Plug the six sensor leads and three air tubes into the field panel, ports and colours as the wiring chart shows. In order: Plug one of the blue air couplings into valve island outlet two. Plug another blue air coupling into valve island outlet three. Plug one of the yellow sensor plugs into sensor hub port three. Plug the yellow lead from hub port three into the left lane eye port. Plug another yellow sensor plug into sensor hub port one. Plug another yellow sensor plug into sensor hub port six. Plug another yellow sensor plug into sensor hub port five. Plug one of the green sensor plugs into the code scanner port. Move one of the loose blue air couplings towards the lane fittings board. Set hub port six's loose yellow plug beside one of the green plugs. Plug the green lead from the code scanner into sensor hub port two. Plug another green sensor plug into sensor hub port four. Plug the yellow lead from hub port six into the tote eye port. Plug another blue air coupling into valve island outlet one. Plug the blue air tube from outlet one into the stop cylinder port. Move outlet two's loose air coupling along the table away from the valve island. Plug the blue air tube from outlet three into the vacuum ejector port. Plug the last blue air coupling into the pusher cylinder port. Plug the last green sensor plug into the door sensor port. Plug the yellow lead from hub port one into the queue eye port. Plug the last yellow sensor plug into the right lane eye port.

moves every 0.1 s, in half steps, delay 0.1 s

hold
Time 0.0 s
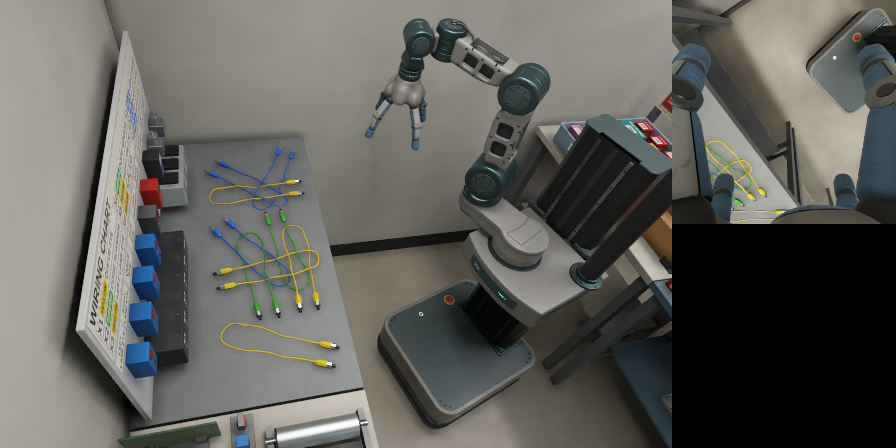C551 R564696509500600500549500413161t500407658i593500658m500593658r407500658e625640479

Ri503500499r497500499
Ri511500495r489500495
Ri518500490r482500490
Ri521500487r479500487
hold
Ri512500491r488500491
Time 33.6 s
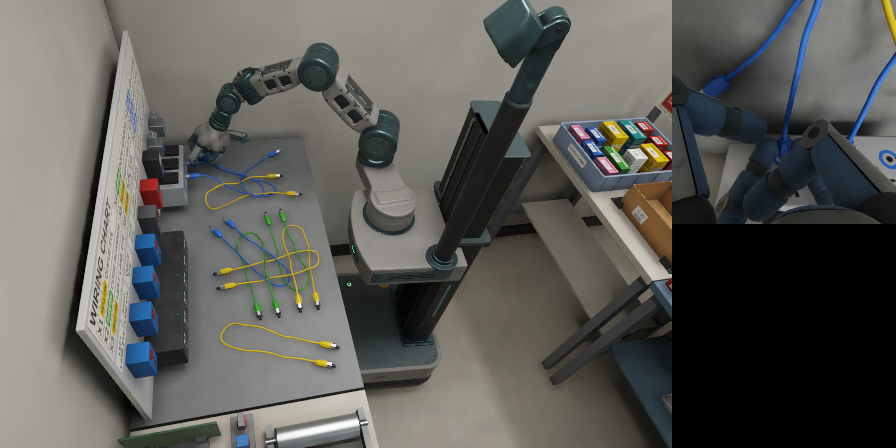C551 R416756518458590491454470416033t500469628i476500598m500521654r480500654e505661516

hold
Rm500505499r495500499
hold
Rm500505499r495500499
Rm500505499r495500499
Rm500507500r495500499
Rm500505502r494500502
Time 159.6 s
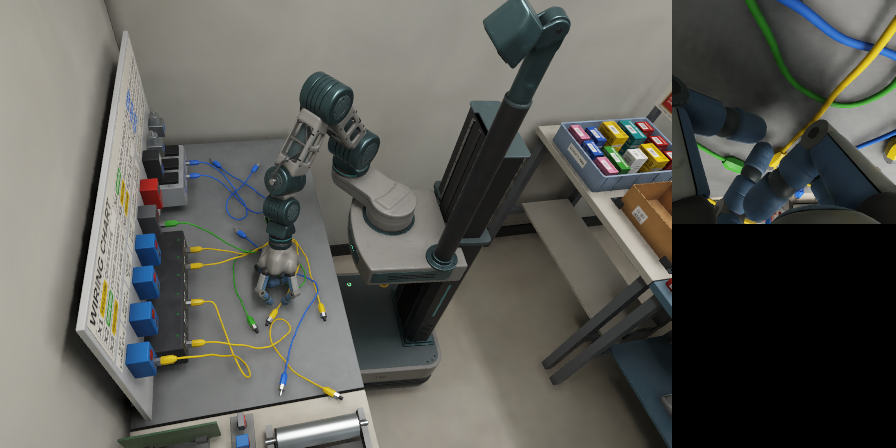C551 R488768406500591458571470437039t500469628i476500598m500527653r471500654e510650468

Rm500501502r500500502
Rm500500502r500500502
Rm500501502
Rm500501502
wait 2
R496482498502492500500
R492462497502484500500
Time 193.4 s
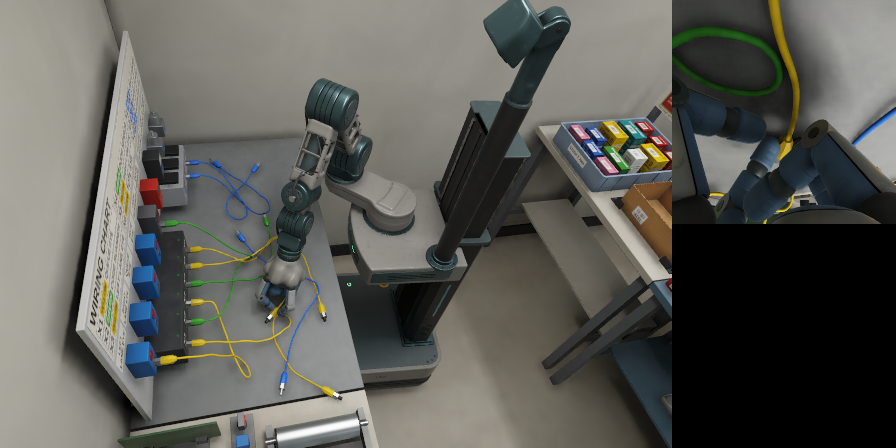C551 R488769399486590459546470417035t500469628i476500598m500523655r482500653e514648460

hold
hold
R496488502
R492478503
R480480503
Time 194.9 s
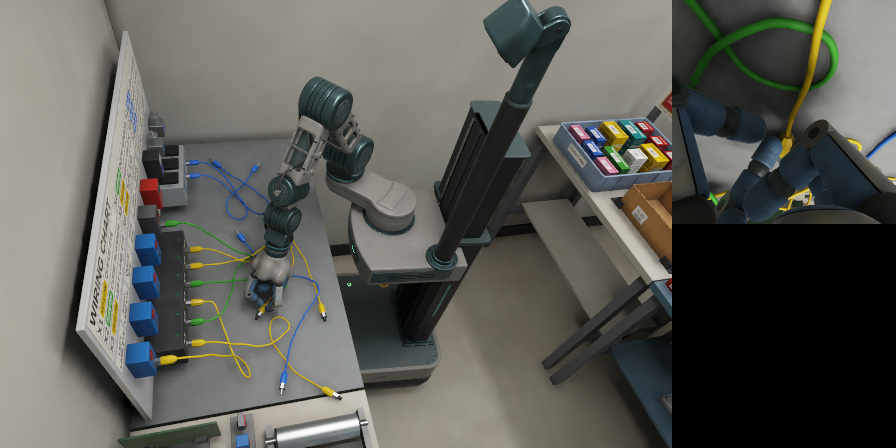C551 R480768401486590459546469417034t500469628i476500598m500522654r485500652e510649461

hold
Rm500505499r495500499
Rm500505499r495500499
Rm500507502r493500501
Rm500503503r490500504
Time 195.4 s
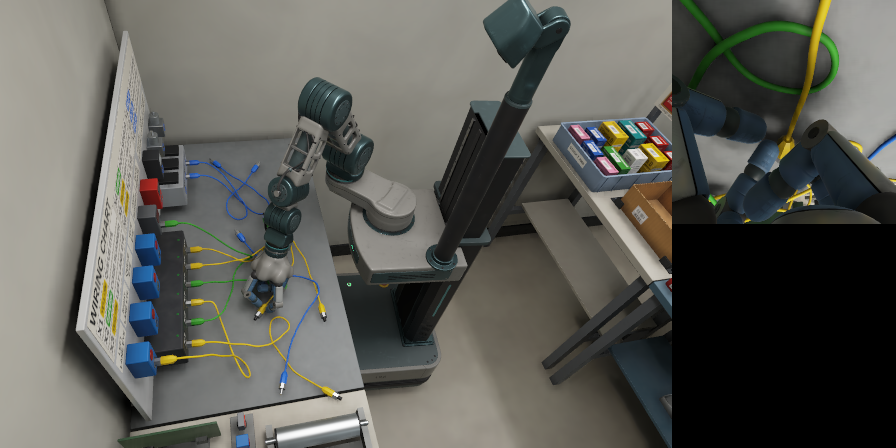C551 R480769401486590459546470417040t500469628i476500598m500527652r479500650e510650461

Rm500499502r496500503
Rm500498502r499500502
Rm500499502r501500502
Rm500501502r500500502
Rr499500502
Rr498500502
Rr497500502
R500500500500502500500
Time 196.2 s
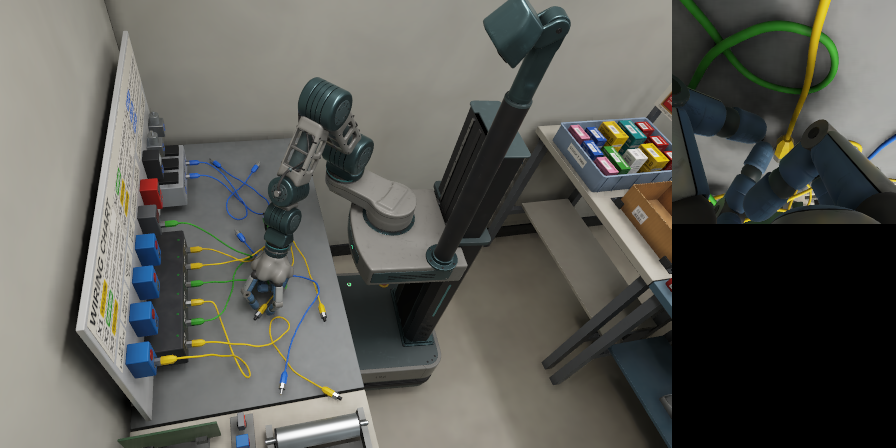C551 R480769401486590459546470417043t500469628i476500598m500530657r471500656e510649461

R502500500500510500500r499500501
R506500500502518498500
R508500499502522500500
R508500499502520500500
R504500500500514500500
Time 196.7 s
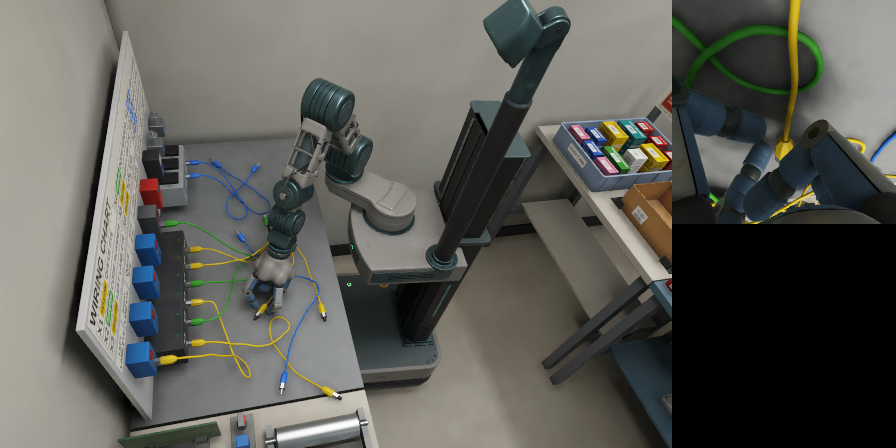C551 R481769401482591462536470412043t500469628i476500598m500531657r469500657e512649460

hold
hold
Rm500495501r505500501
Rm500492499r507500499
Rm500488495r512500495
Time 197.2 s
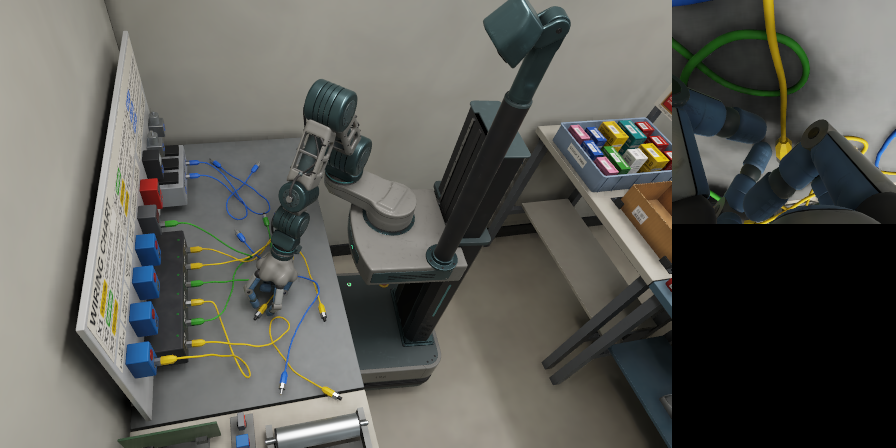C551 R481769401480591463531470410042t500469628i476500598m500530657r470500658e513649459

Rm500488495r512500495
Rm500488494r512500495
Rm500488494r512500494
hold
hold
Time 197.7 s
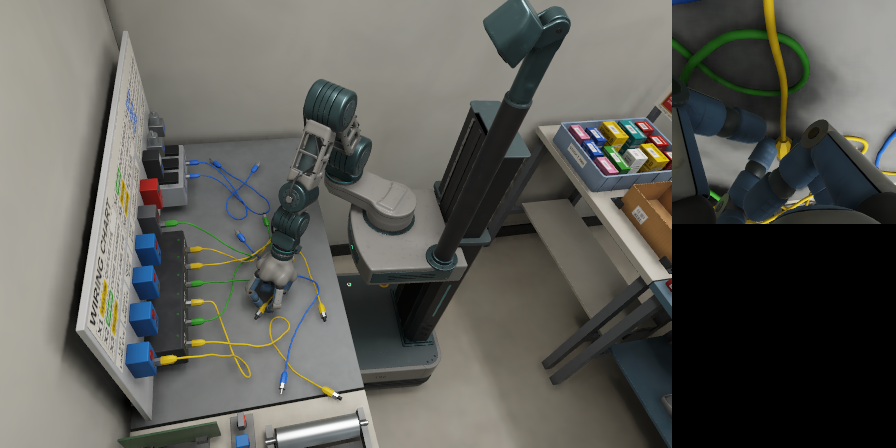C551 R481769401480591463531470410033t500469628i476500598m500521654r478500655e513649459

hold
R502478502500502500500r511500495
R500454504502506500500
R493428509502514498500
R483412509502522498500
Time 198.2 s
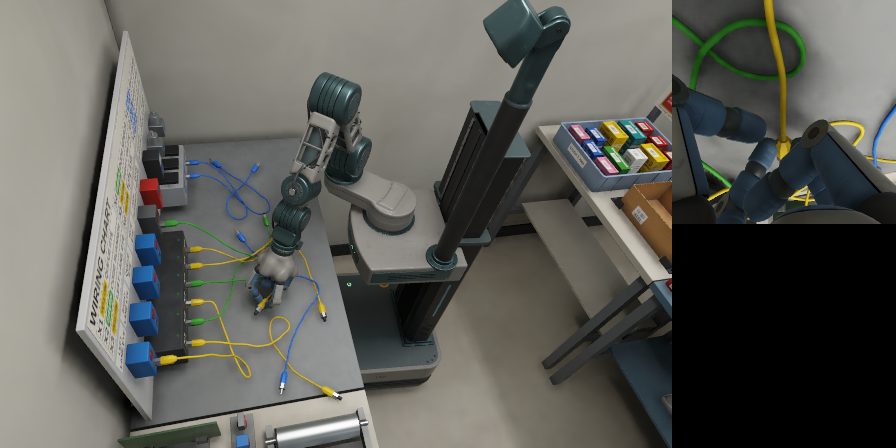C551 R481760402478591465526471408033t500469628i476500598m500520654r479500655e517645466

R468404504502530498500
R460402495502534500500
R453404489504538500500
R451406489502538500500
R446410498500538500500
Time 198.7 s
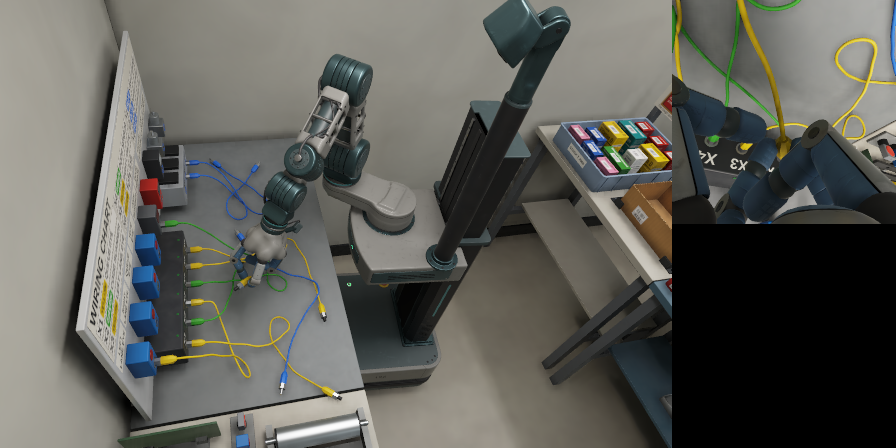C551 R472736402471592473499472404033t500469628i476500598m500520654r479500655e521641474

R441420510500538502500
R431446523500538504500
R422474532500536504500
R412502534498534504500
R406518529498532504500
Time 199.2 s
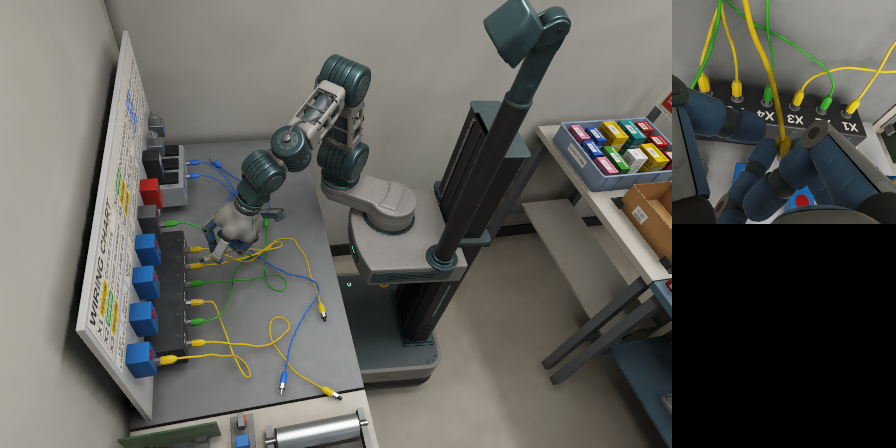C551 R453722407462591484468471410033t500469628i476500598m500520654r479500655e520641472

R411518512498526504500
R423510495498518504500
R449504492498512504500e472518476
R474500494
hold
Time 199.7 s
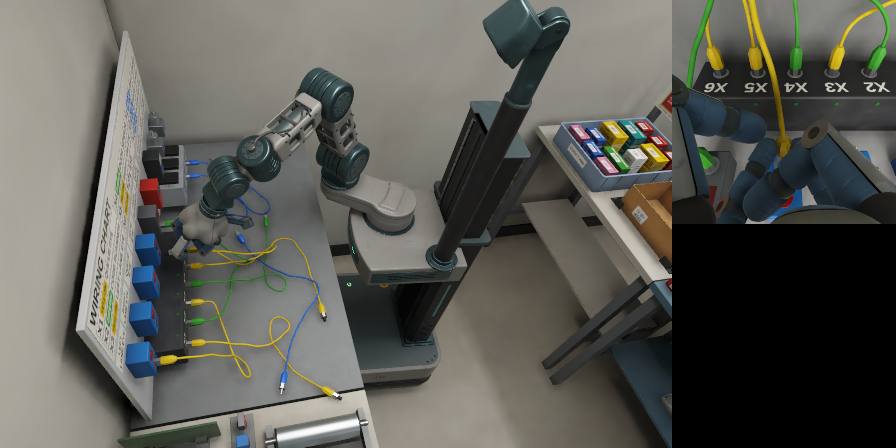C551 R434725409458590491452469418033t500469628i476500598m500520654r479500655e510645463

R498498498500500502500
hold
hold
R498500498500502500500
R494500496500504500500
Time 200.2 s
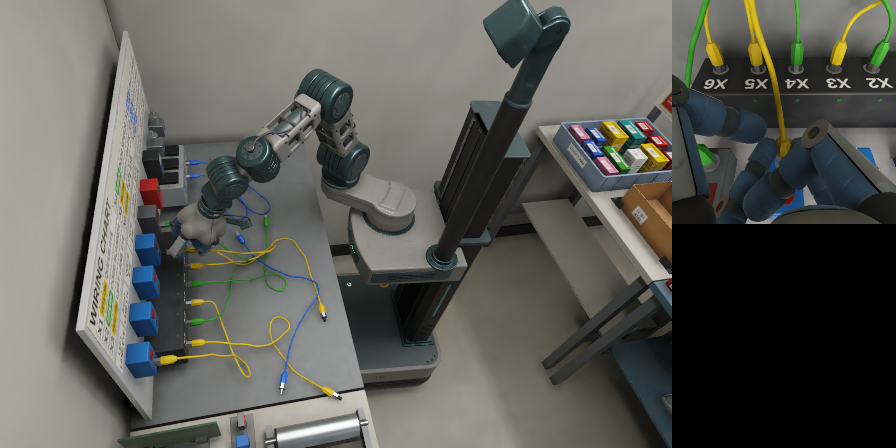C551 R433725408457590491452469418033t500469628i476500598m500520654r479500655e509645462

R490500497
R492500499
R494500500
R494500498
hold
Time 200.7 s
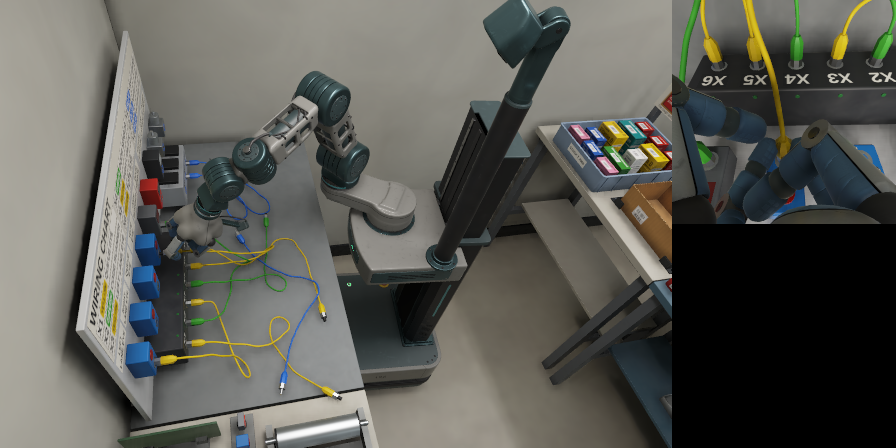C551 R431725408457590492451469419033t500469628i476500598m500520654r479500655e508646461

hold
hold
R492500499
R488500499
R486500499
R486500497500500500500
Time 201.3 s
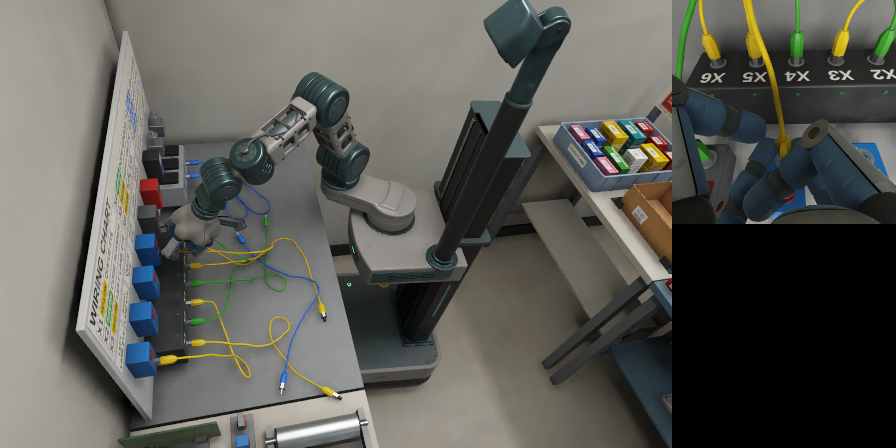C551 R430725408457590492451469419032t500469628i476500598m500520654r479500655e507646461

R484502497
R482502495
R482502495
R484502497
R484500497
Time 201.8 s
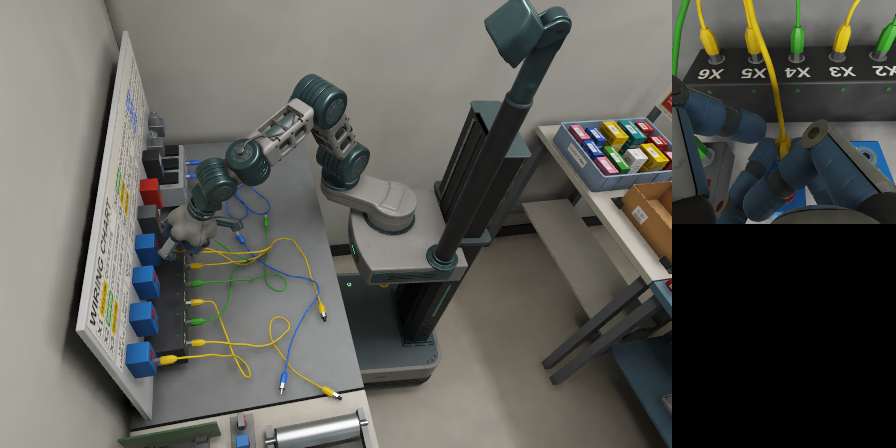C551 R428725407457590492451469419032t500469628i476500598m500519653r479500655e506647459

hold
R492500499
R498500500
R498500500
hold
hold
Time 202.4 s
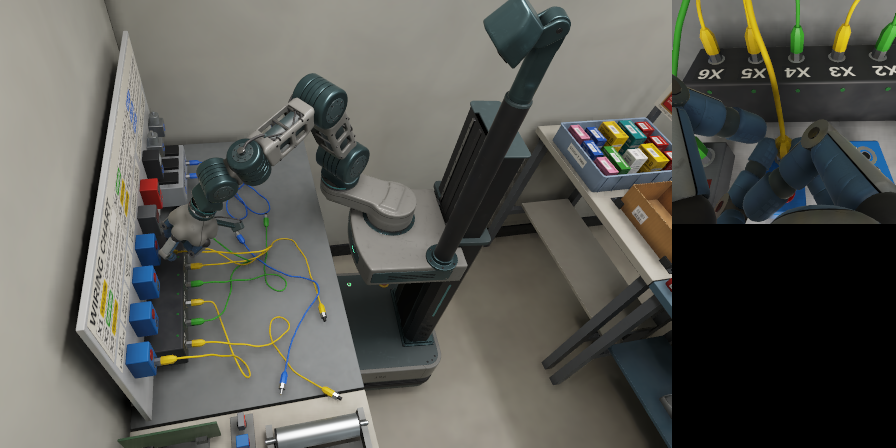C551 R429725407457590492451469419032t500469628i476500598m500520654r479500655e506647460

Rm500505499r495500499
hold
Rm500505499r495500499
Rm500505499r495500499
Rm500505499r493500500
Rm500507502r495500502
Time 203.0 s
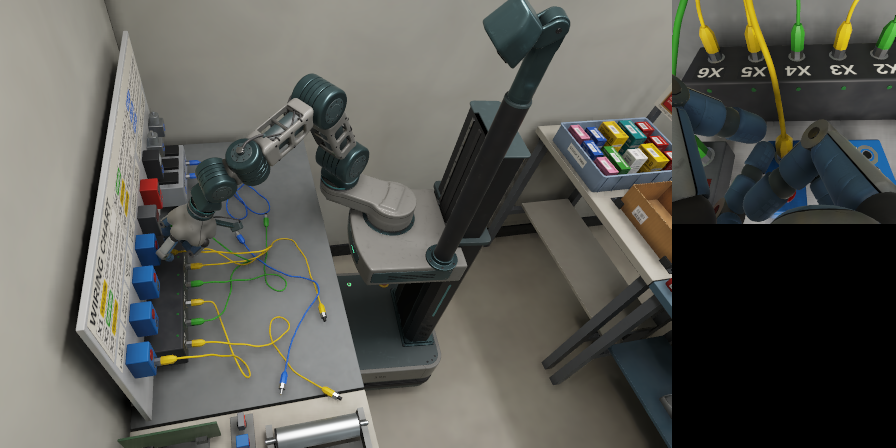C551 R428725407457590492451469419038t500469628i476500598m500525653r473500654e506647460

Rm500502502r499500502
Rm500499502r502500502
Rm500498502r501500502
Rm500499502
Rm500501502
Rm500502502r500500501
R502496504
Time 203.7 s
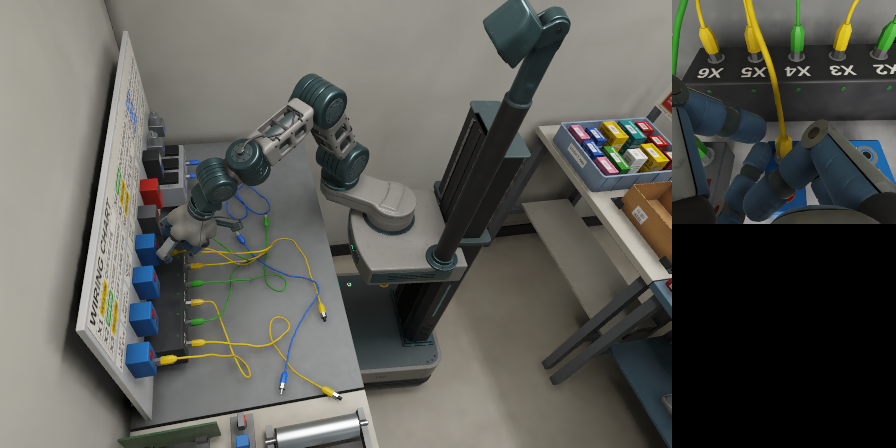C551 R428725407457590492451469419042t500469628i476500598m500529656r469500657e506647460

R509482513500506498500
R518466527500512496500
R525468544500518496500
R530480560500526496500
R533492568500532494500
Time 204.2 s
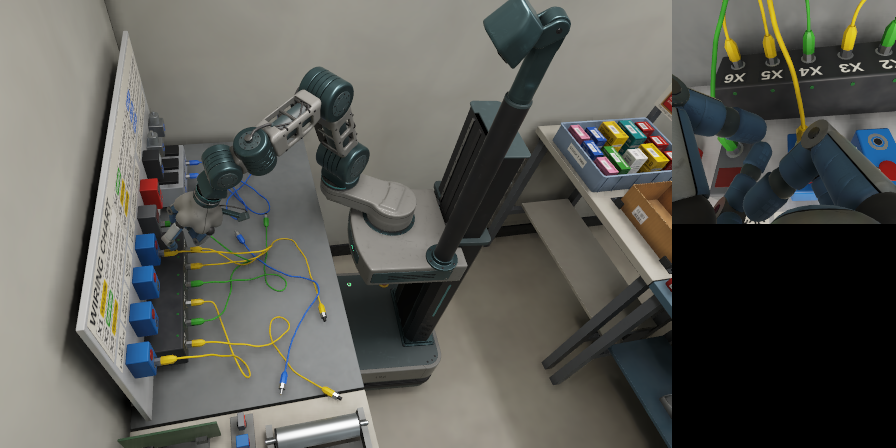C551 R432719415458591496442470425043t500469628i476500598m500531657r470500658e510645464

R533502568500536494500
R533510568500536494500
R533516568502536494500
R531524566502536496500
R530534558502536498500
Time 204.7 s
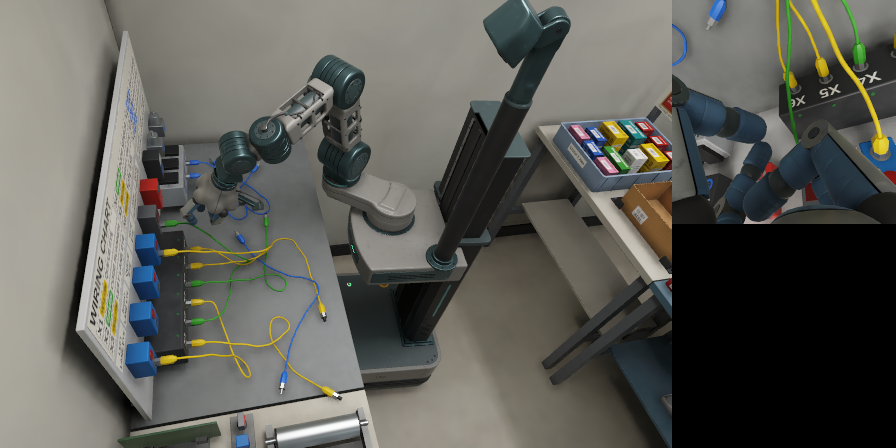C551 R441721434463593508419472448043t500469628i476500598m500531657r470500658e516642472

R531548548502538498500
R533558538502536500500
R532564528504536500500
R532568522502536500500
R531570518502536502500
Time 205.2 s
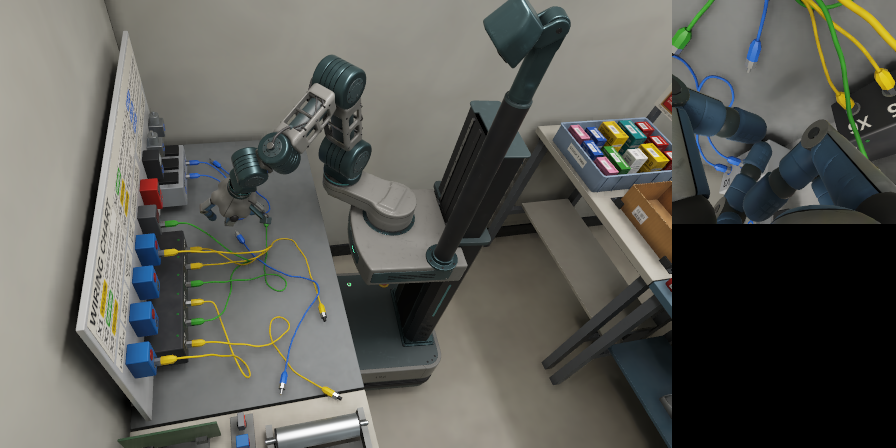C551 R450736445468592522406473478043t500469628i476500598m500531657r470500658e517642473

R533570516502534502500
R531564512502528502500
R527556510502524504500
R519538509502516502500
R510518505500510500500e496512496
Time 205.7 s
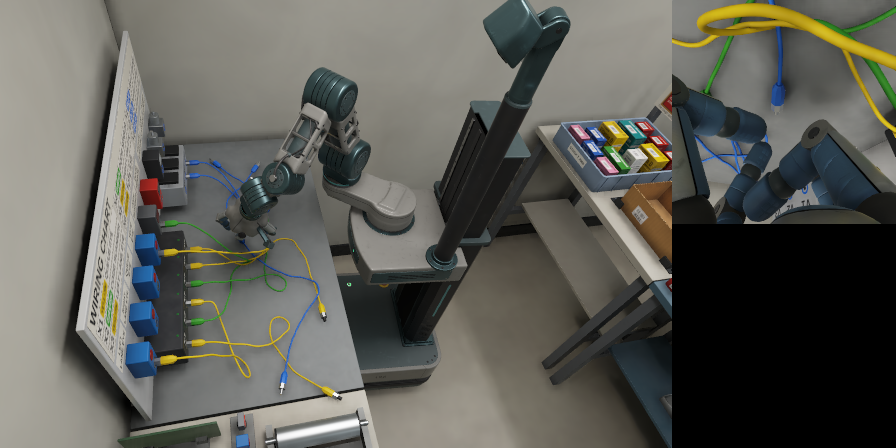C551 R458753449473591532405470504043t500469628i476500598m500531657r470500658e512645464

R504506502500504500500
hold
R500500498500500500500
hold
R498502502
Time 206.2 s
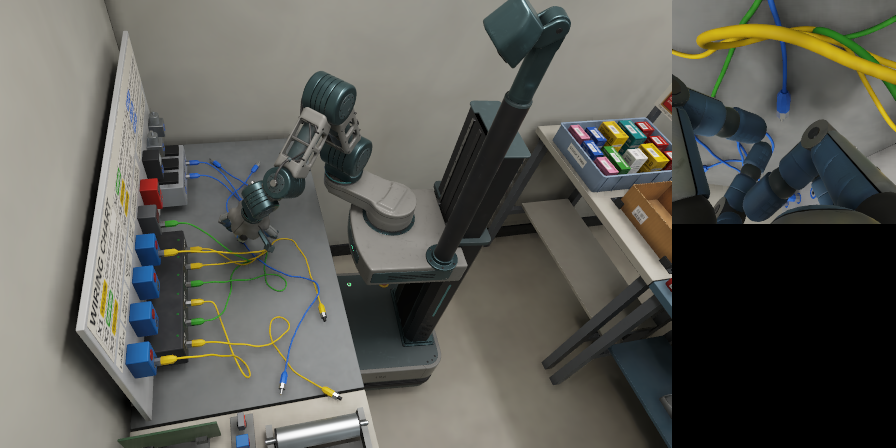C551 R459754449474591533405470507043t500469628i476500598m500531657r470500658e512647463

R494516504500504500500
R493530509500506500500
R495536508500506500500
R496538504500506500500
R498540502
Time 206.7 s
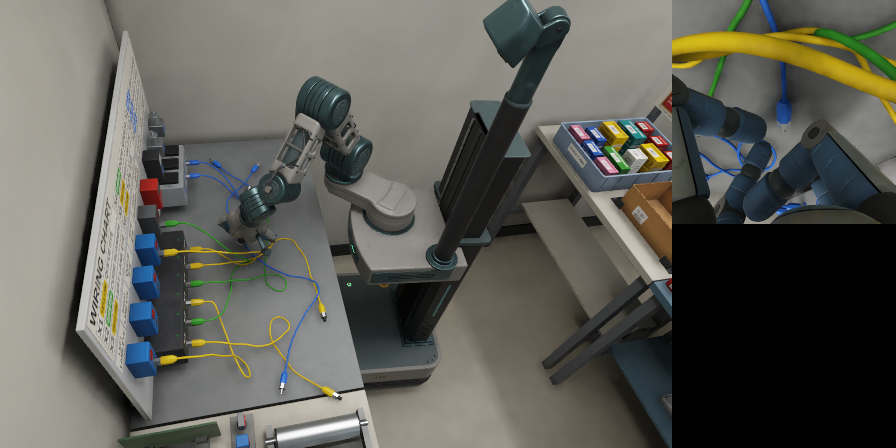C551 R458761451475591535405470511043t500469628i476500598m500531657r470500658e509649461

R500538498
R507528491
R513518483
R511510485
R507504489
